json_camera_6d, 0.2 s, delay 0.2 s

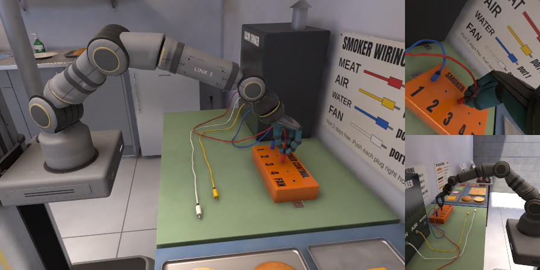R 219 38 706, 3 88 47, 99 -7 8, 1, tips 13 32 105, 20 45 106, 6 47 106. Base. Camera 456, -3 -89 -46
{"arm": {"position": [0.219, 0.038, 0.706], "rotation": [-0.103, -0.462, 0.881, 0.994, -0.070, 0.079], "gripper": 0.001, "thumb": [0.013, 0.032, 0.105], "index": [0.020, 0.045, 0.106], "middle": [0.006, 0.047, 0.106]}, "base": [0.000, 0.000, 0.000]}

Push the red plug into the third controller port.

{"arm": {"position": [0.218, 0.048, 0.711], "rotation": [-0.103, -0.462, 0.881, 0.994, -0.070, 0.080], "gripper": 0.000, "thumb": [0.014, 0.045, 0.100], "index": [0.019, 0.041, 0.104], "middle": [0.005, 0.042, 0.103]}, "base": [0.000, 0.000, 0.000]}
